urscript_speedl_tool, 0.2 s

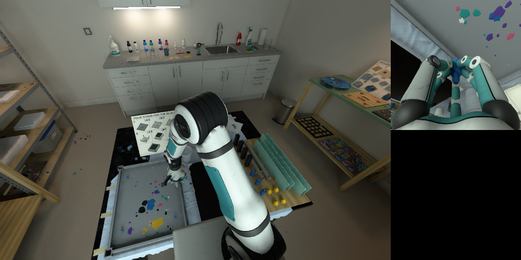R -103 826 426, 1 100 0, -8 0 100, 18, tips 0 -17 146, 16 -5 146, 10 14 146, -10 14 146, -16 -5 146. Base. Camera 914, 0 70 72, 100 0 0

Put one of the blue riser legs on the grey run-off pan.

speedl(in_tool([0.225, 0.068, 0.004, 0.00, 0.00, 0.00]), a=5)
rq_move(250)
set_thumb([0.000, 0.000, 0.000])
set_index([0.000, 0.000, 0.000])
set_middle([0.000, 0.000, 0.000])
set_ring([0.000, 0.000, 0.000])
set_little([0.000, 0.000, 0.000])
set_base([0.000, 0.000, 0.00])
